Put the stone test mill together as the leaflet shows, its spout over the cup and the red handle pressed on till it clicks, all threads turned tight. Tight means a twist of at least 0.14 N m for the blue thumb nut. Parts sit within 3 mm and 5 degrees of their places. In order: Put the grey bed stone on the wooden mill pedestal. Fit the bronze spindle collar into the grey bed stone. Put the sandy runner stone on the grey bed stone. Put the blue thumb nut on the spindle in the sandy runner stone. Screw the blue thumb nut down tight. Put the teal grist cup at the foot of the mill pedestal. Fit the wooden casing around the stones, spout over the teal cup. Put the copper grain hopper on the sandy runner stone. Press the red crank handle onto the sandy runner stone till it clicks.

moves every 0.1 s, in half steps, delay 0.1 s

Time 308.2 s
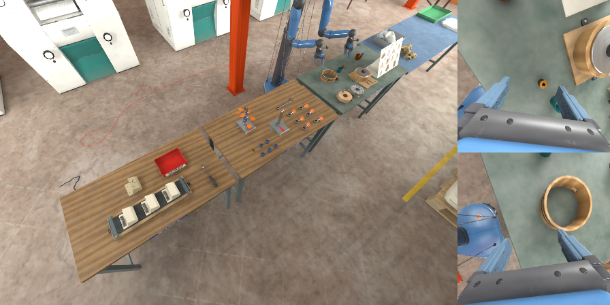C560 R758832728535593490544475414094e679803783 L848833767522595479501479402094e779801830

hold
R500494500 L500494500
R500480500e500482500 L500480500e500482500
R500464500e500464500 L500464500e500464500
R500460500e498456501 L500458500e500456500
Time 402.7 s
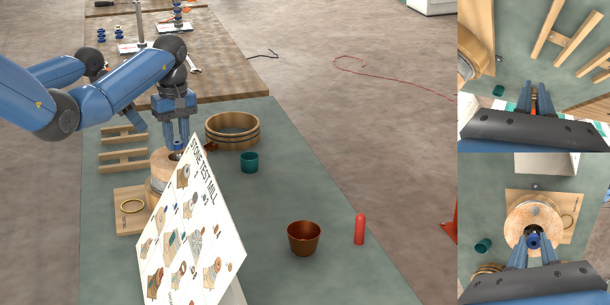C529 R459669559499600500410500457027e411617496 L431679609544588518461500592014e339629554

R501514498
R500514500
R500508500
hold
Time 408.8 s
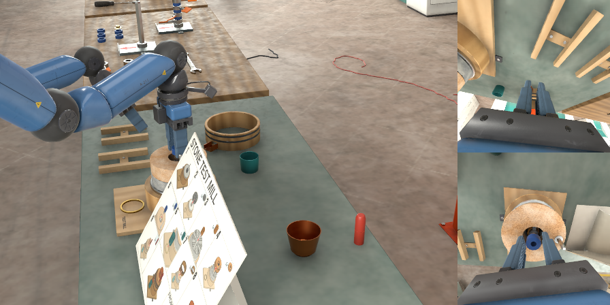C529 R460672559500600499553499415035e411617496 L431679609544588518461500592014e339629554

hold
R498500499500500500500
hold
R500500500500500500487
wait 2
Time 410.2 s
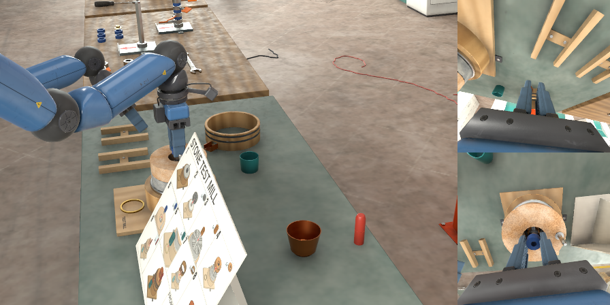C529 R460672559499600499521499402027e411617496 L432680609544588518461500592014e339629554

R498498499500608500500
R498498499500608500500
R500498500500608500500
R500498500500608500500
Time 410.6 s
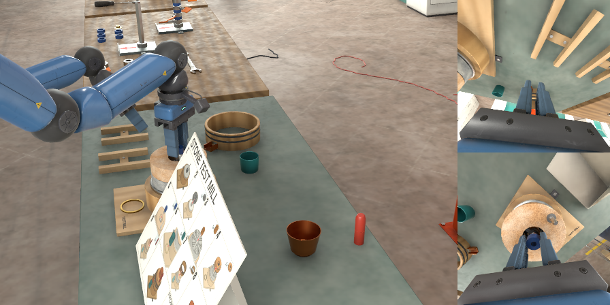C529 R460672559499600500442499418027e411617496 L432679609544588518461500592014e339629554

R500498500500608500500
R500498500500608500500
R500498500500608500500
R500498500500606500500
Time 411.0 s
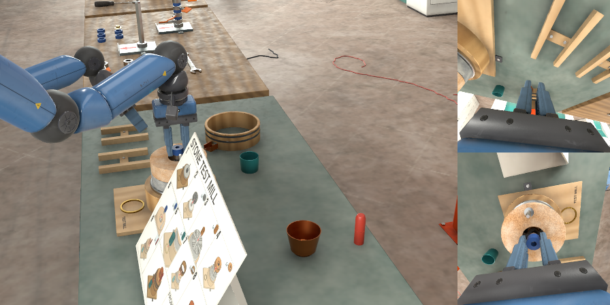C529 R460672559499600501401499487027e411618496 L431679609544588518461500592014e339629554

R500498500500608500500
R500498500500608500500
R500498500500608500500
R500498500500608500500
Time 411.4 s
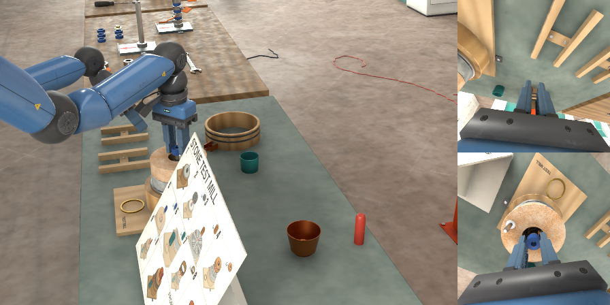C529 R460672559500600501423499564027e410618495 L431679609544588518461500592014e339629554

R500498500500606500500
R500498500500606500500
R500498500500608500500
R500498500500608500500
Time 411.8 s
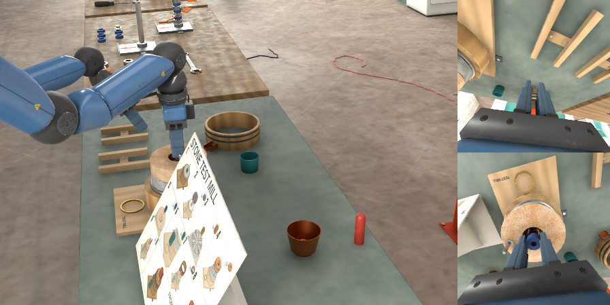C529 R460672559501600501494499600027e410618495 L431679609544588518461500592014e339629554

R500498500500608500500
R500498500500608500500
R500498500500608500500
R500498500500608500500
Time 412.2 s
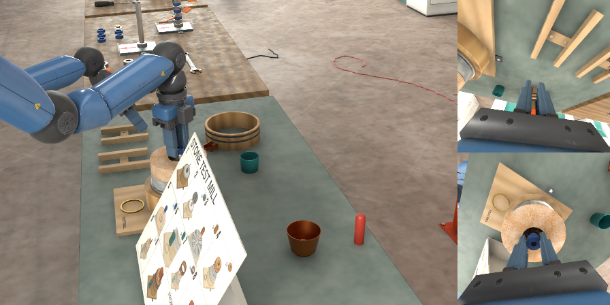C529 R460673559501600500569499572027e410618496 L431679609544588518461500592014e339629554

R500498500500606500500
R500498500500608500500
R500498500500608500500
R500498500500600500510
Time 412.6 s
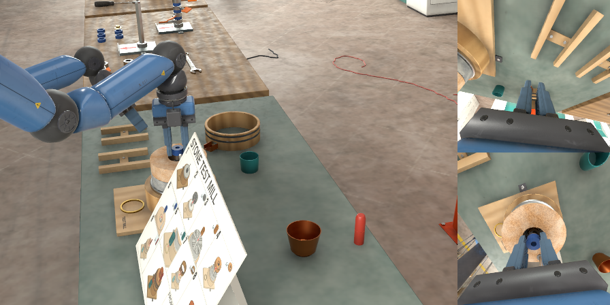C529 R460673559501600499600499498027e410618496 L431679609544588518461500592014e339629554

R500498500500562500508
R500498500500522500500
hold
hold
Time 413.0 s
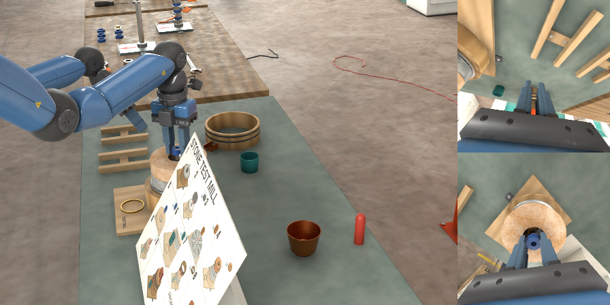C529 R460673559500600499592499461031e411617496 L431679609544588518461500592014e339629554

hold
R499500497500492500500
R499500497500454500500
R498500499500414500500
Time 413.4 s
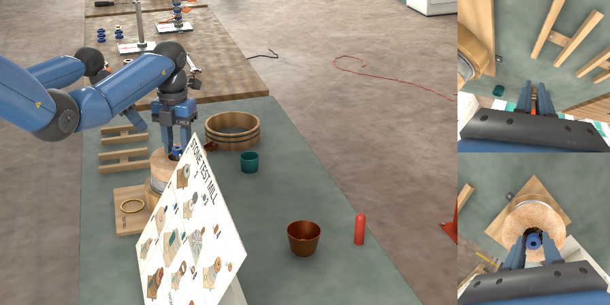C529 R460672559500600499595499468035e411617496 L431679609544588518461500592014e339629554

R500500500500396500500
R500500500500392500500
R500500500500392500500
R500500500500392500500
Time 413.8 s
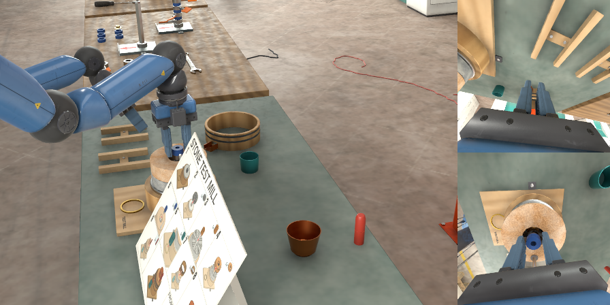C529 R460673559501600500590499544035e410618496 L431679609544588518461500592014e339629554

R500500500500392500500
R498498499500394500500
R498498499500394500500
R498500499500392500500
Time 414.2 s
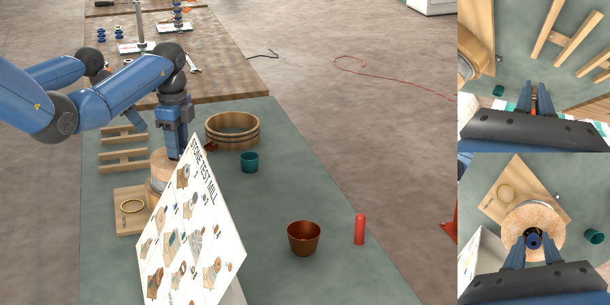C529 R460672559501600500529499596035e410618495 L431679609544588518461500592014e339629554

R500500500500392500500
R500500500500392500500
R500500500499392502500
R498500499499392502500
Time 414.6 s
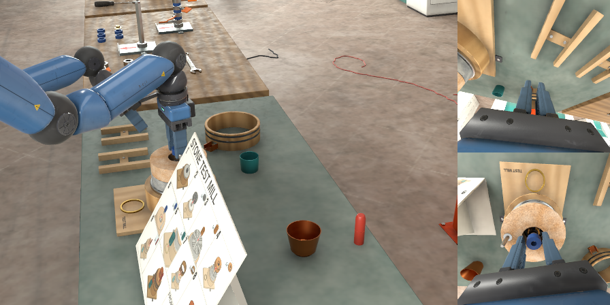C529 R460673559500600501449499586035e410618495 L431679609544588518461500592014e339629554

R500498500500392500500
R500498500501392498500
R500498500500392500500
R498500499500392500500
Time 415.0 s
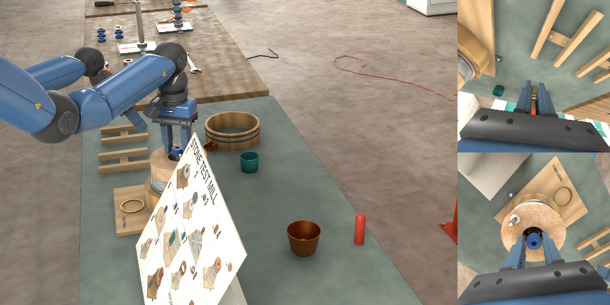C529 R460673559499600501402499521035e411618495 L431679609544588518461500592014e339629554

R498500499500392500500
R500500500500394500500
R500498500500394500500
R500498500500392500500
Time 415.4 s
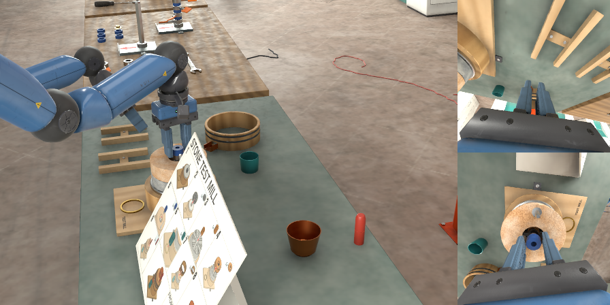C529 R460673559499600500418499443035e411617496 L431679609544588518461500592014e339629554

R500498500500392500500
R498498499500392500500
R498500499500392500500
R500500500500392500500
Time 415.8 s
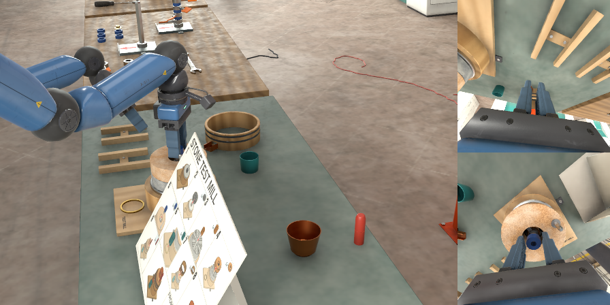C529 R459672559499600499486499401035e411617496 L431679609544588518461500592014e339629554

R500500500500392500500
R500498500500400500500
R500498500500440500500
R500500500502480501500
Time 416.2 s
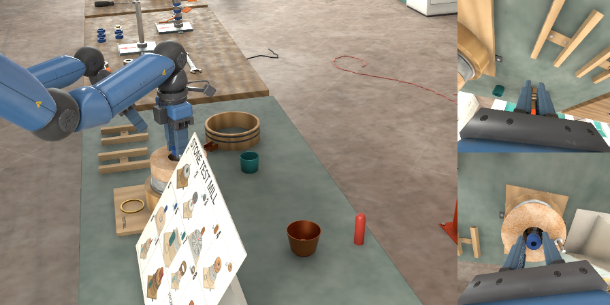C529 R460672559500600498558499418035e411617496 L431679609544588518461500592014e339629554

hold
R499500497500500500500
R498498499500500500487
hold
hold
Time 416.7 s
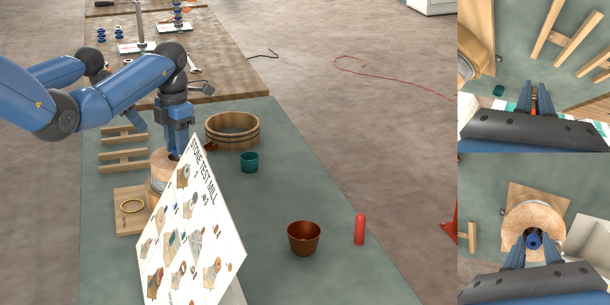C529 R460673559500600499561499420035e411617496 L431679609544588518461500592014e339629554

R500500500
R500500500500508500500
R500500500500546500500
R500500500500586500494
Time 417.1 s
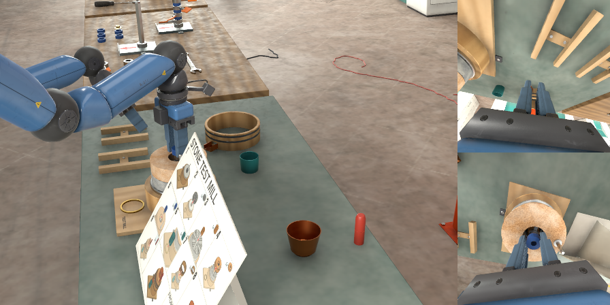C529 R459672559500600499559499419027e411617496 L431679609544588518461500592014e339629554

R500500500500604500500
R500500500498608499500
R500500500498608499500
R500500500500608500500
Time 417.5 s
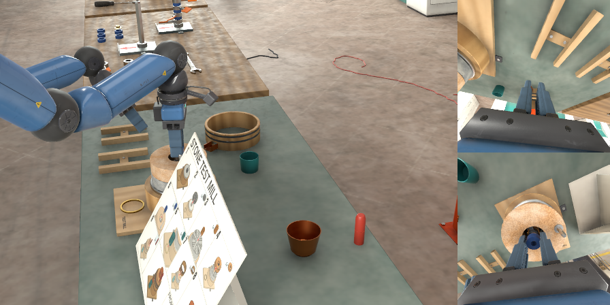C529 R459673559499600499480499402027e411617496 L431679609544588518461500592014e339629554

R501500498500606500500
R501500498500606500500
R500500500500608500500
R500500500500608500500
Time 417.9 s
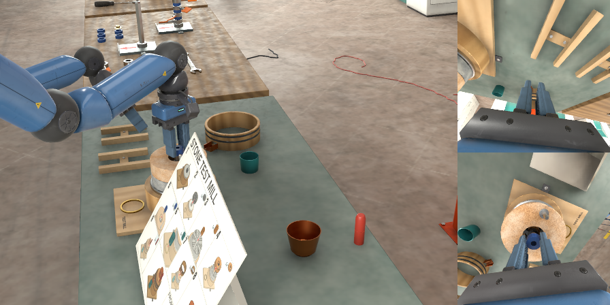C529 R459673559499600500421499439027e411618496 L431679609544588518461500592014e339629554

R500500500500608500500
R498500499500608500500
R498500499500608500500
R498500499499608502500
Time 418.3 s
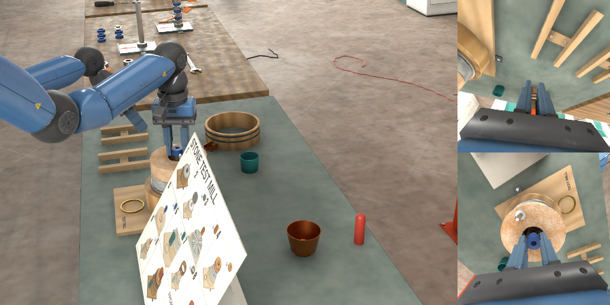C529 R460673559500600501402499517027e410618495 L431679609544588518461500592014e339629554

R498500499500608500500
R498500499500608500500
R498500499500606500500
R498500499500606500500
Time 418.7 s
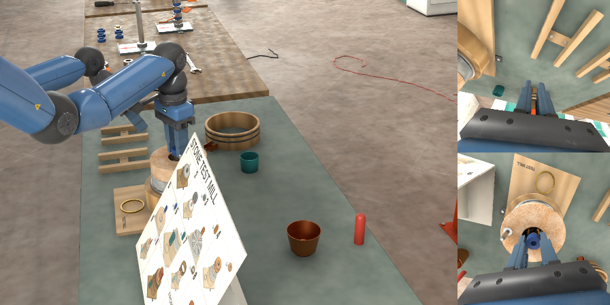C529 R460673559500600501446499584027e410618495 L431679609544588518461500592014e339629554

R498500499502608501500
R498500499500608500500
R498500499500608500500
R498500499502608501500
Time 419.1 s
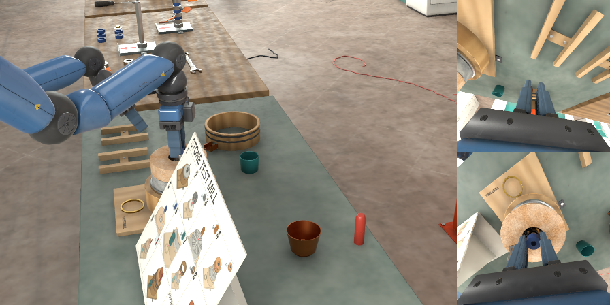C529 R460673559501600500525499597027e410618495 L431679609544588518461500592014e339629554

R500500500500608500500
R500500500500608500500
R500500500500608500500
R500500500500608500500
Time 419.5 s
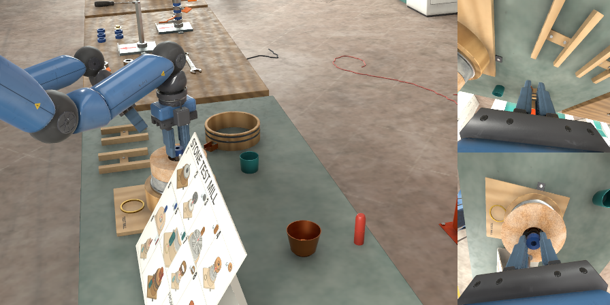C529 R460673559501600500588499548027e410618496 L431679609544588518461500592014e339629554

R500500500500608500500
R500500500500600500510
R500500500501562498508
R500500500500522500500
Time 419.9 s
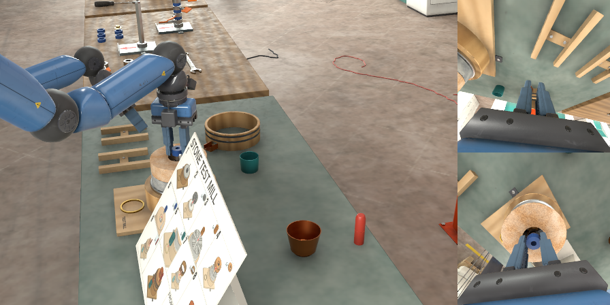C529 R460673559500600499596499470027e411617496 L431679609544588518461500592014e339629554

hold
R500498500500492500500
R500498500501454498500
R500500500501414498500
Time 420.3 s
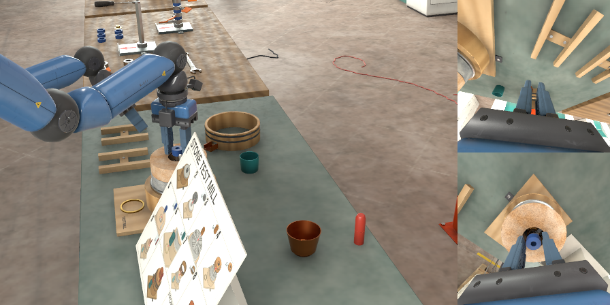C529 R460673559500600499593500463035e411617496 L431679609544588518461500592014e339629554

R500500500500396500500
R500498500500392500500
R500498500500392500500
R498500499500392500500
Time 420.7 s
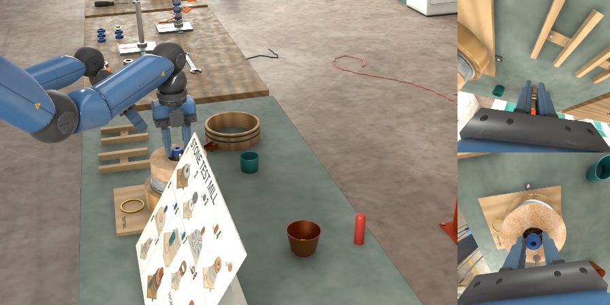C529 R460673559501600500594499535035e410618496 L431679609544588518461500592014e339629554

R498500499500392500500
R500500500500394500500
R500500500500394500500
R500500500500392500500
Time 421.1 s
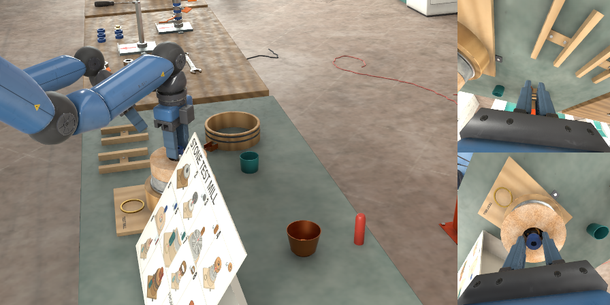C529 R460673559501600501538499592035e410618495 L431679609544588518461500592014e339629554

R498500499500392500500
R498498499500392500500
R500498500500392500500
R500500500500392500500
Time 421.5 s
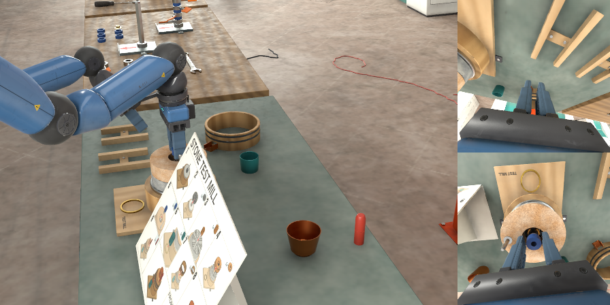C529 R459673559500600501458499591035e410618495 L431679609544588518461500592014e339629554

R500500500498392499500
R500498500500392500500
R498498499500392500500
R498500499500394500500
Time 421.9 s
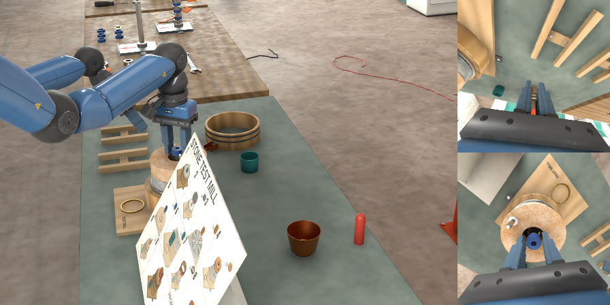C529 R460673559499600501402499521035e411618495 L431679609544588518461500592014e339629554

R500500500500394500500
R500498500500392500500
R500498500500392500500
R500500500500392500500
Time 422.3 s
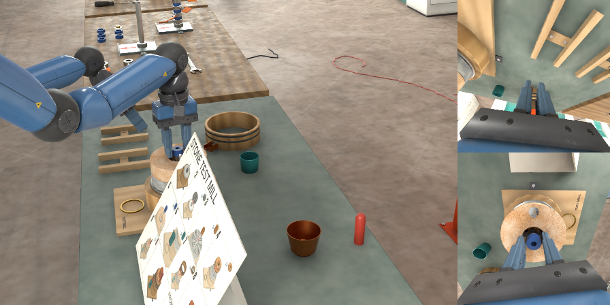C529 R460673559499600500412499452035e411617496 L431679609544588518461500592014e339629554

R500500500501392498500
R498498499501392498500
R498498499500392500500
R500500500500394500500
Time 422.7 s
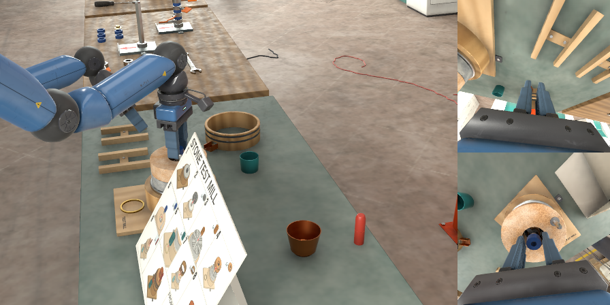C529 R460673559500600499476499403035e411617496 L431679609544588518461500592014e339629554

R500500500500394500500
R500500500500400500500
R500500500500438500500
R498500499500478500500
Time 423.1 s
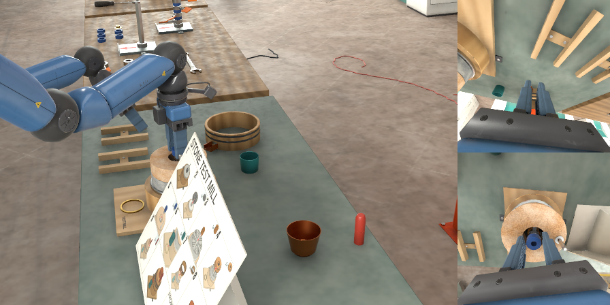C529 R460673559500600499553499415035e411617496 L431679609544588518461500592014e339629554

hold
R501498498
R501498498500500500487
hold
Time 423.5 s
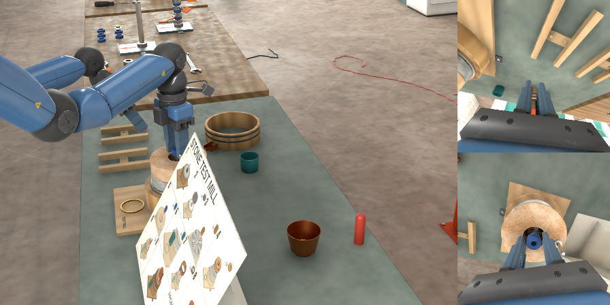C529 R459673559500600499561499421035e410618496 L431679609544588518461500592014e339629554

hold
hold
R500500500500508500500
R500500500500546500494
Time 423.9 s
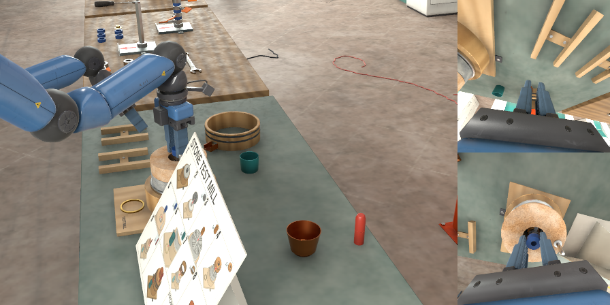C529 R459673559500600499561499421027e410618496 L431679609544588518461500592014e339629554

R500500500500588500500
R500500500500604500500
R500500500500608500500
R500500500500608500500
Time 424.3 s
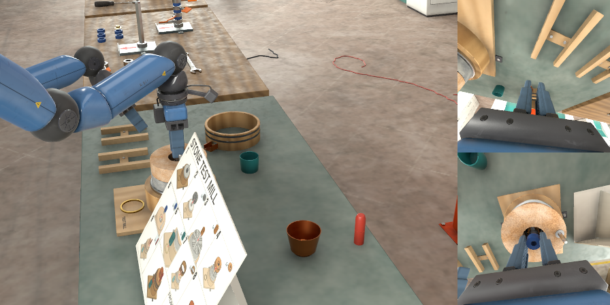C529 R459673559500600499511499401027e411617496 L431679609544588518461500592014e339629554

R500500500500608500500
R500500500500608500500
R500500500500608500500
R500500500500608500500
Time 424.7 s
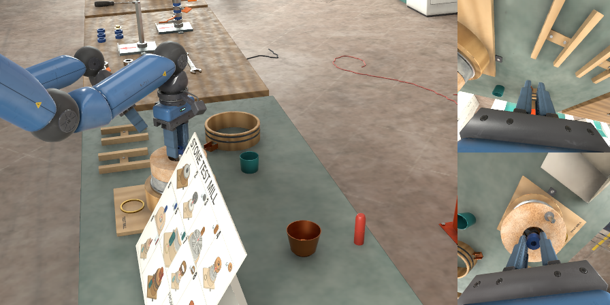C529 R459673559499600500434499425027e411617496 L431679609544588518461500592014e339629554

R500500500500608500500
R500500500500606500500
R500500500500606500500
R500500500500608500500
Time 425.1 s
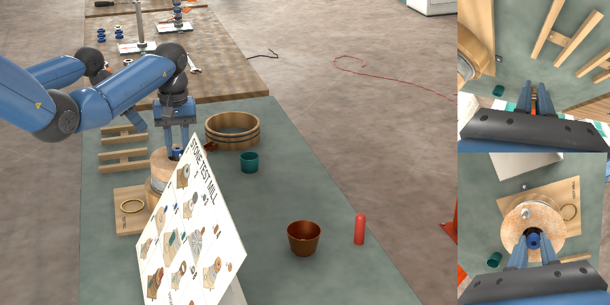C529 R460673559499600501400499507027e411618496 L431679609544588518461500592014e339629554

R500500500500608500500
R498500499500608500500
R498500499500608500500
R500500500500608500500
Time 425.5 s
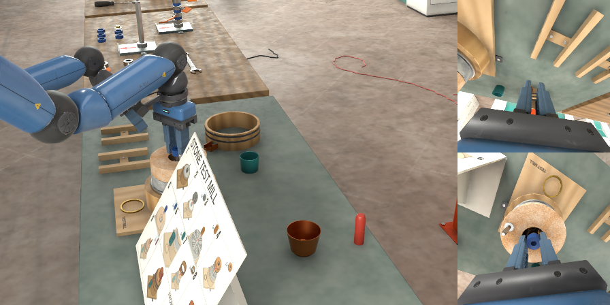C529 R460673559500600501430499571027e410618495 L431679609544588518461500592014e339629554

R500500500500608500500
R500500500500608500500
R500500500500608500500
R500500500500606500500
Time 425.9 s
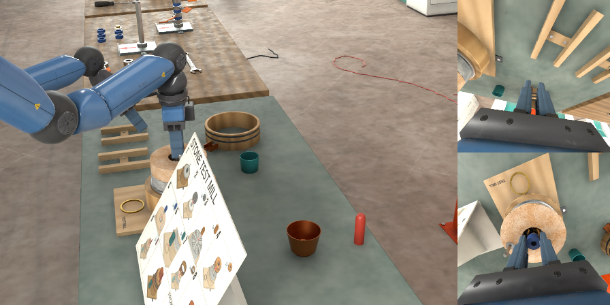C529 R460673559501600501515499599027e410618495 L431679609544588518461500592014e339629554

R500500500500608500500
R500500500500608500500
R500500500500608500500
R500500500500608500500
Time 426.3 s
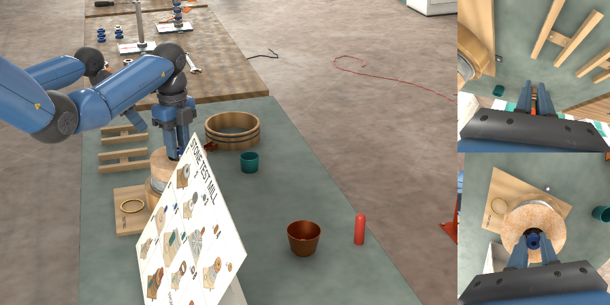C529 R460673559501600500576499565027e410618496 L431679609544588518461500592014e339629554

R500500500500606500500
R500500500500608500500
R500500500500600500510
R500500500500562500508
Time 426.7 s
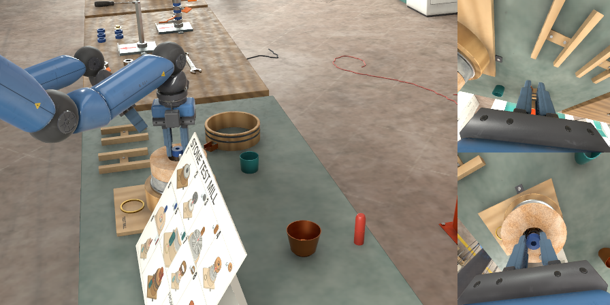C529 R460673559501600499599499488027e410618496 L431679609544588518461500592014e339629554

R500500500500522500500
hold
hold
hold
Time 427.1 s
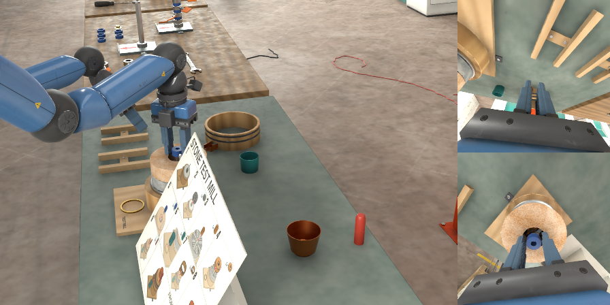C529 R460673559500600499592499461035e410618496 L431679609544588518461500592014e339629554

R500500500500492500500
R498498499500454500500
R498498499500414500500
R500500500500396500500
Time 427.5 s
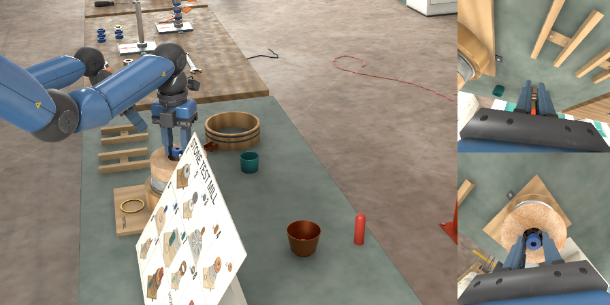C529 R460673559501600499597499476035e410618496 L431679609544588518461500592014e339629554

R500500500500392500500
R500500500500394500500
R500500500500392500500
R500498500500392500500
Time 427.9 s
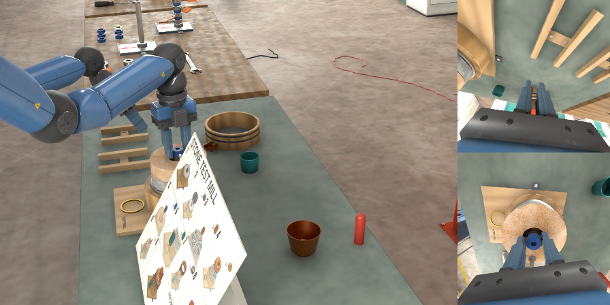C529 R460673559501600500585499553035e410618496 L431679609544588518461500592014e339629554

R498498499500392500500
R498500499500392500500
R500500500500392500500
R500500500500394500500
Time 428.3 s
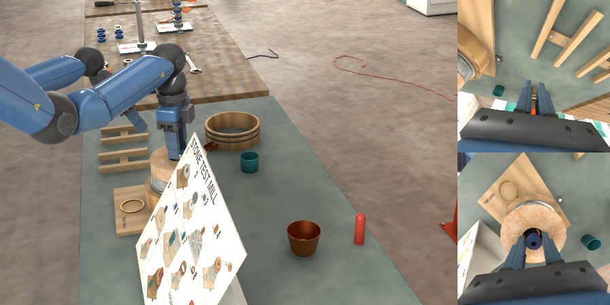C529 R460673559501600501518499598035e410618495 L431679609544588518461500592014e339629554

R500500500500394500500
R498500499500392500500
R498498499500392500500
R498498499500392500500
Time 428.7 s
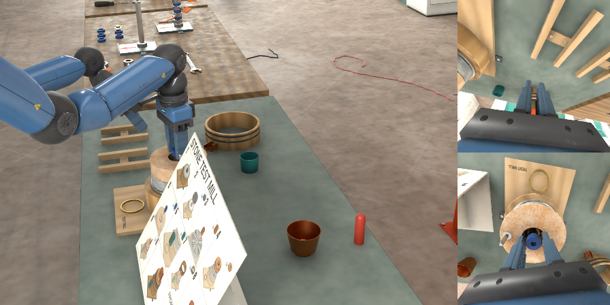C529 R460673559500600501441499581035e410618495 L431679609544588518461500592014e339629554

R500498500500392500500
R500500500500392500500
R500500500500392500500
R500500500500392500500
